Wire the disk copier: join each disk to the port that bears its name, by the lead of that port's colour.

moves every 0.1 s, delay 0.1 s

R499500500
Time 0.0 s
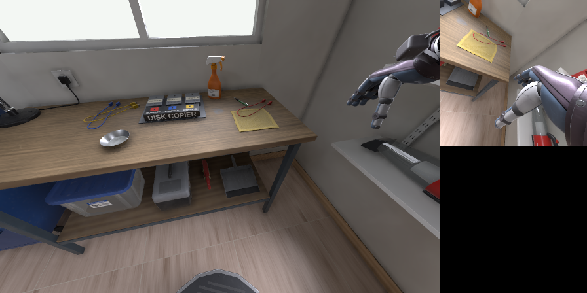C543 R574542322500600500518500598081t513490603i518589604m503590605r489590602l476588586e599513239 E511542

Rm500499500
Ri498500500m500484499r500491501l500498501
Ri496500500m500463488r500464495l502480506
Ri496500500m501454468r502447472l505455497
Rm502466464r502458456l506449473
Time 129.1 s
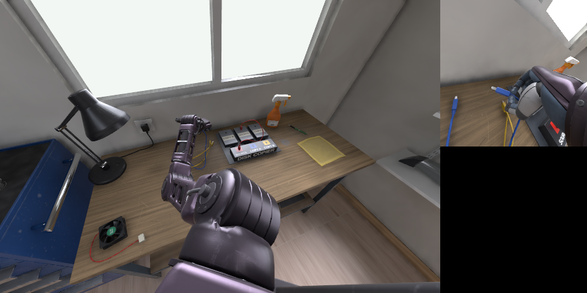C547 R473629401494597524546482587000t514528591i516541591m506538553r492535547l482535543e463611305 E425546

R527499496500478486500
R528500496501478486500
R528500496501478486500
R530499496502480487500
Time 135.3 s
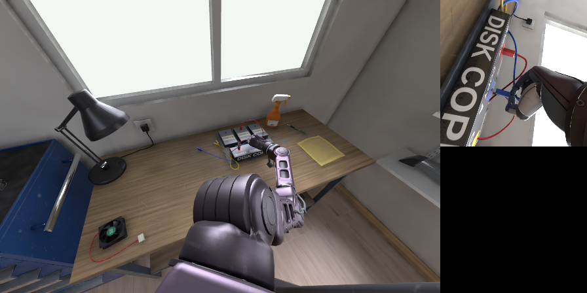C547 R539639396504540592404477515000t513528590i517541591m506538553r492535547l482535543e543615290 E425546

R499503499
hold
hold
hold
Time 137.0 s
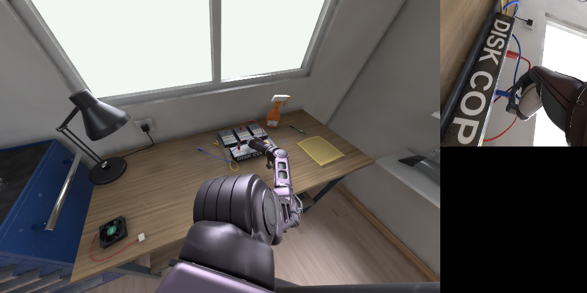C547 R539641396504539592404476514000t513528590i516541590m506538553r492535547l482535543e542616292 E425546

hold
R499516500
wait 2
R499513500t503509497i502492496
R499511500t501499501i499505500m500499504r500500501l501499503
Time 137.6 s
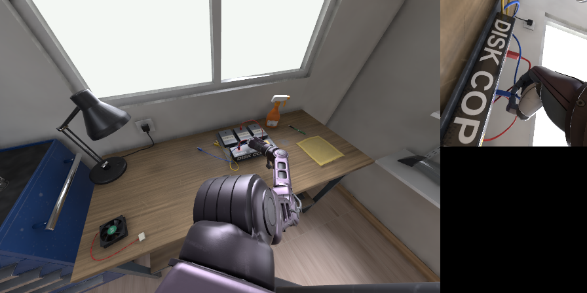C547 R539641397504539592404476514000t513529590i516542590m506538553r492535547l482535543e542616293 E425546

R499510500t501489502i498519502m499499508r500499505l501498506
R499508500t501485501i497523501m500499505l500499504
Rt501486499i497521500m500500502
R498496496i498514499m500500503r500500502l500500501
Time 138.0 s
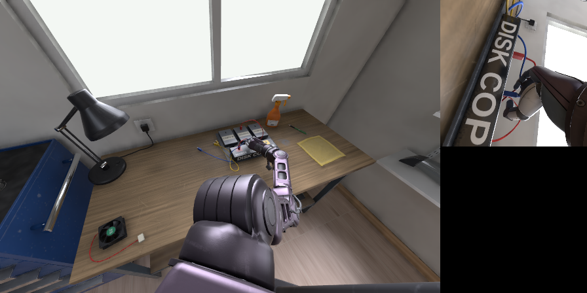C547 R539644395504540591404477515022t513515591i513564591m506537559r492534552l482533547e541616290 E425546

R498495486t500497500i499509499
R497494478r500500502l500500501
R498488473i500502500l500500501
R498481473t500501500i500499500r500500502l500500501e513497470
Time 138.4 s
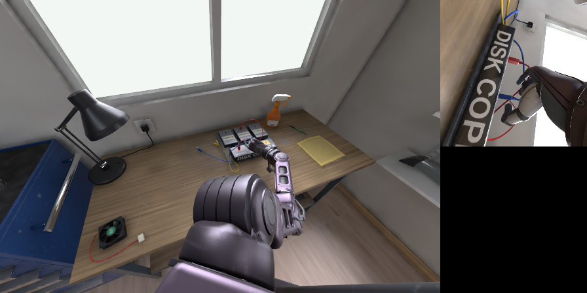C547 R539641388504540591404477515030t513512591i513572590m505536562r492534554l482533549e543617282 E425546

R498477479i501495501
R498479487i501494501
R498487495l501500501
R498494498i500498500
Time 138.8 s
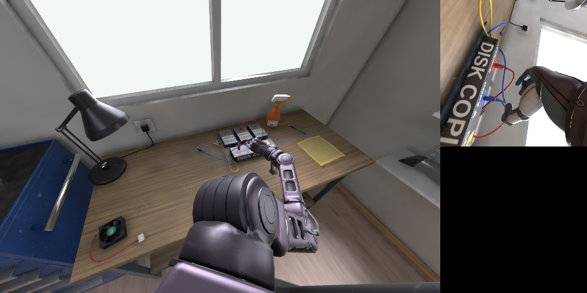C547 R538634383504540591404477515026t513513591i513567591m505536562r492534555l482533550e548615275 E425546

hold
hold
hold
R502496487499500500500
R504493476497500500500
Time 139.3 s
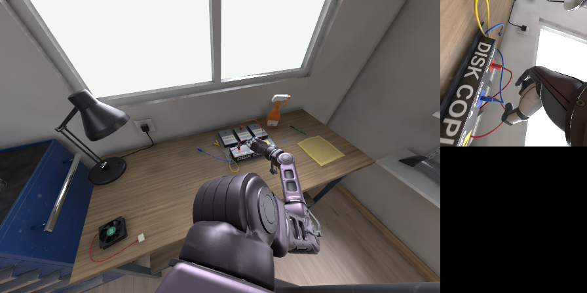C547 R538633382504540591404477515025t513513591i513566591m505537562r492534556l483533550e548615274 E425546

R501492474487501501500
R495494480477502502500
R490497486471504503500
R488500489470506503500e530464511
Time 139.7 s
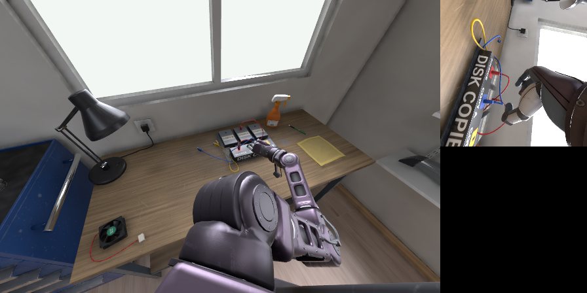C547 R538631373505559581405479521025t513513591i513566591m505537562r492534556l483533550e560603269 E425546

R487500491470508502500e514481516
R488500492470510502500e501497520
R488500493471512502500e495504523
R488501493472514503500e490509525
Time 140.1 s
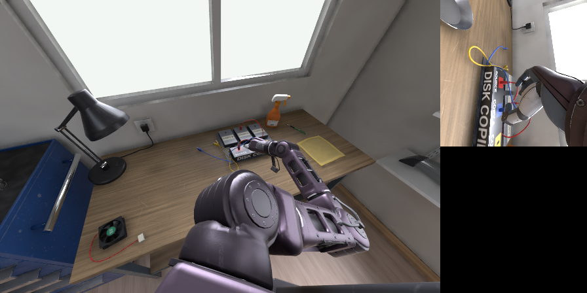C547 R534632369511586550408489538025t513513591i513566591m505537562r492534556l483533550e563599276 E425546

R488502493474517503500e491506524
R488503493475519504500e494501523
R487504492477520506500
R487505491480522508500e500496513
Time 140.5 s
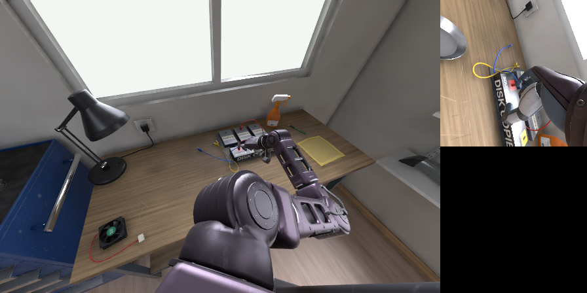C547 R530634365514598514420503560025t513513591i513566591m505537562r492534556l483533550e560600284 E425546

R487506490484524511500e502497504
R487507489488525514500e498504495
R488510489491524517500e491515487
R488513489494523519500
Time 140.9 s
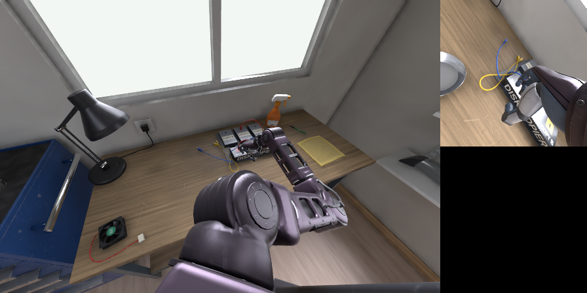C547 R525637360498600491442506582025t513513591i513566591m505537562r492534556l483533550e559602282 E425546

R490516490495521519500
R491518491496518518500
R492520494498512513500
R493518496499506506500
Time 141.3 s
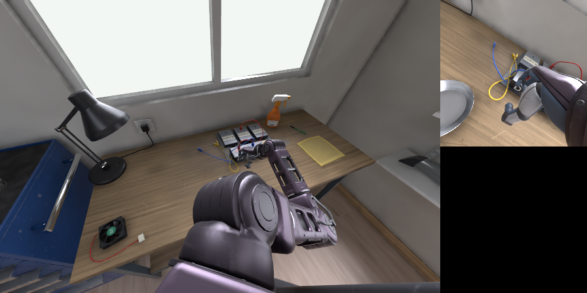C547 R521643357471595488466501594025t513513591i513566591m505537562r492534556l483533550e553611275 E425546

R496512498
hold
hold
hold
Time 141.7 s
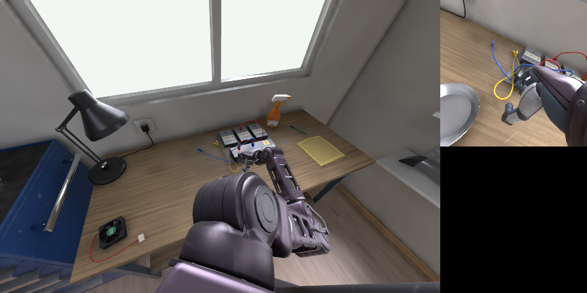C547 R519647356468594489468500595025t513513591i513566591m505537562r492534556l483533550e551612274 E425546

R498499499
R497499499 B500500499
R495499499 B499499498
R493500498500499500500 B498498496
R492500498 B498497495
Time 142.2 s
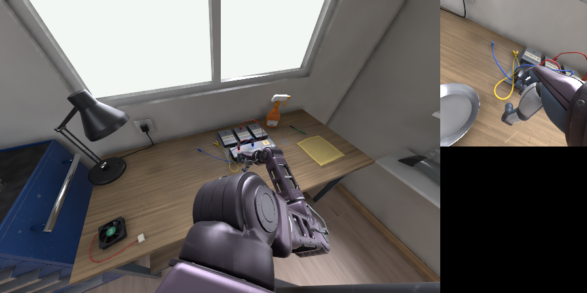C547 R518647356468594489468500595025t513513591i513566591m505537562r492534556l483533550e552612274 E425546

R490500498500498500500 B498497493
R486499497501498500500 B497496492
R483499496501498500500 B496496490
R483500496500498500500 B496495489
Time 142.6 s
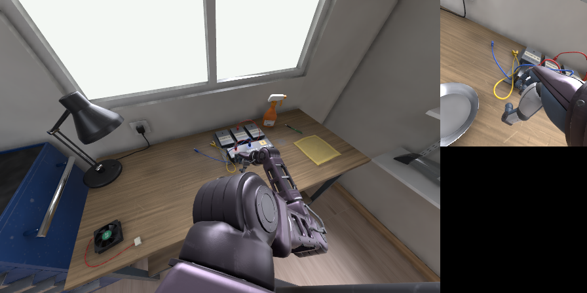C547 R514647355468594489466500594025t513513591i513566591m505537562r492534556l483533550e551613273 E425546

R481500495500497500500 B496494488
R478499495500497500500 B495494487
R476500494500496500500 B494493485
R475499493500496500500 B494493484
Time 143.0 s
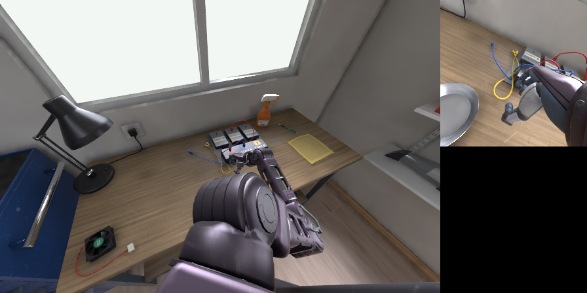C547 R507647353468594487463500593025t513513591i513566591m505537562r492534556l483533550e549615274 E425546

R473499492500496500500 B493492482
R471499491500496500500 B493492481
R470500490500496500500 B493491481
R469500489500495500500 B493491480
